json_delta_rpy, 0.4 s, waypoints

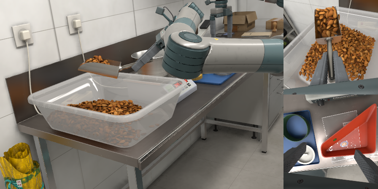R 762 -230 169, 0 0 -100, 0 -100 0, 128. L 513 557 224, 50 60 -62, 77 -64 0, 14. Base. Camera -396 1210 508, 76 -56 -33, -61 -78 -10

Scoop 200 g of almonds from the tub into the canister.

{"right": {"position": {"x": -0.1, "y": -0.2, "z": 0.1}, "rotation": {"roll": 0.1, "pitch": -0.1, "yaw": 0.0}}, "left": {"position": {"x": -0.8, "y": -10.4, "z": 1.8}, "rotation": {"roll": 0.6, "pitch": -0.5, "yaw": -0.7}, "grip": 0.00}, "base": {"forward": -0.2, "left": 0.0, "turn_left": 0.0}}
